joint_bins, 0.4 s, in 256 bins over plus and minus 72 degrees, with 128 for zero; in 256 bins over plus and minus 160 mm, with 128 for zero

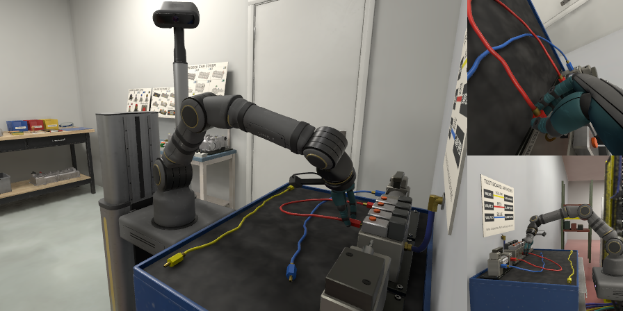R joints 18 36 20 73 33 68 -111, 567 75 58, 24 7 -97, -6 100 6, 10, tips 11 26 104, 19 47 106, 4 50 105. Torso joints 540. Base. Camera 697 -537 324, -58 79 -20, 80 60 0

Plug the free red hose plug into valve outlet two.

127 131 127 124 127 128 129 0 128 128 128 128 127 128 128 128 128 128 128 128 128
